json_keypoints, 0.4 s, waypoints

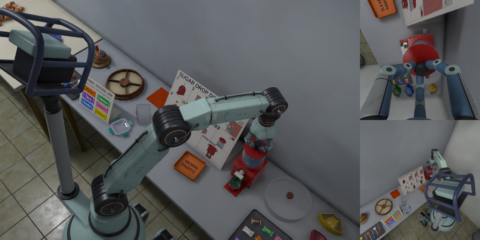R 487 -263 256, -2 -1 -100, 79 -61 -1, 23, tips 0 -18 146, 19 11 146, -16 9 146. Base. Camera -220 -511 1324, 44 41 -80, 69 -72 1
{"arm": {"points": [488.7, -262.2, 376.3, 469.7, -250.0, 256.6, 503.6, -275.9, 256.1], "thumb": [0.0, -17.8, 146.2], "index": [19.1, 10.8, 146.0], "middle": [-15.8, 9.2, 146.1]}, "base": [0.0, 0.0, 0.000]}

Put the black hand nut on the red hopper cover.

{"arm": {"points": [489.6, -259.9, 375.2, 486.3, -247.1, 255.1, 488.3, -274.9, 255.4], "thumb": [1.0, -4.5, 140.0], "index": [-1.4, 1.0, 135.4], "middle": [2.1, 0.4, 136.2]}}
